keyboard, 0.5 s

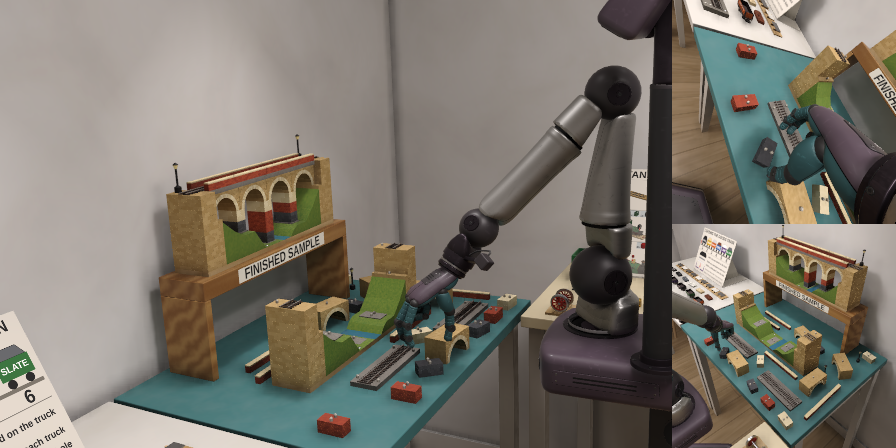R 147 566 1399, 0 100 0, -98 0 -18, 63, tips 15 8 124, 24 85 125, 6 86 125, -10 40 66, -22 39 60. Camera 643, -1 23 97, 100 6 0

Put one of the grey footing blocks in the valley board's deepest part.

> a1 f20 s1
